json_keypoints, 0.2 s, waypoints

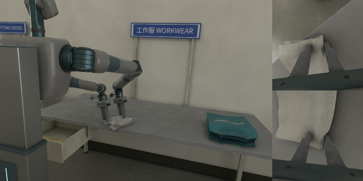R 651 -245 820, -15 -25 -96, 49 82 -30, 35. L 509 -164 821, -15 -26 -95, 49 82 -30, 35. Base. Camera -728 -729 1375, 94 26 -22, 27 -96 5
{"right": {"points": [669.5, -214.9, 934.8, 637.7, -267.7, 828.3, 664.6, -223.0, 812.1]}, "left": {"points": [527.5, -133.4, 935.3, 522.8, -142.0, 812.6, 495.7, -186.7, 829.0]}, "base": [0.0, 0.0, 0.000]}

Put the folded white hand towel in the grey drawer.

{"right": {"points": [670.1, -213.1, 931.3, 636.4, -268.8, 827.4, 660.9, -228.0, 809.9]}, "left": {"points": [527.9, -131.8, 931.4, 518.9, -146.2, 810.0, 494.3, -187.1, 827.3]}}
